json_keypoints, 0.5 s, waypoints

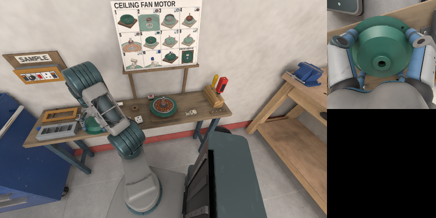R 495 -331 20, 0 -1 -100, 80 -60 0, 157, tips 0 -87 156, 89 0 156, 0 89 156, -88 0 156. Base. Head -78 48. Camera -44 86 706, 14 -66 -74, -98 -21 0
{"arm": {"points": [495.5, -329.5, 139.7, 424.0, -277.9, 19.3, 566.6, -383.5, 20.1], "thumb": [0.0, -87.3, 156.3], "index": [88.8, 0.0, 155.9], "middle": [0.0, 89.1, 156.3], "ring": [-87.5, 0.0, 156.3]}, "base": [0.0, 0.0, 0.000], "head": [-1.360, 0.831]}

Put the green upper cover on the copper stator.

{"arm": {"points": [495.4, -328.9, 137.8, 431.5, -283.6, 17.0, 559.3, -378.5, 18.7], "thumb": [0.0, -67.0, 160.7], "index": [56.9, 0.0, 161.3], "middle": [0.0, 57.1, 161.1], "ring": [-56.1, 0.0, 161.3]}, "base": [-0.2, 0.0, 0.000], "head": [-1.358, 0.831]}
